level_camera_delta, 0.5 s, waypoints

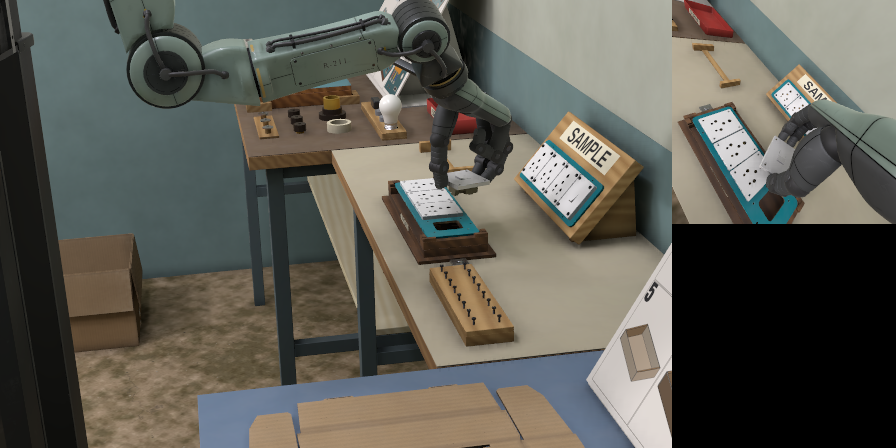R 168 524 1569, -11 99 3, 84 7 54, 59, tips 19 16 149, 30 94 150, 8 94 150, -14 51 69. Base. Camera 619, -2 36 93, 100 4 0

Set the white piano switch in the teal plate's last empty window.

R475520444501548505497t500502500i500499500m500498500r500498507 B500500500
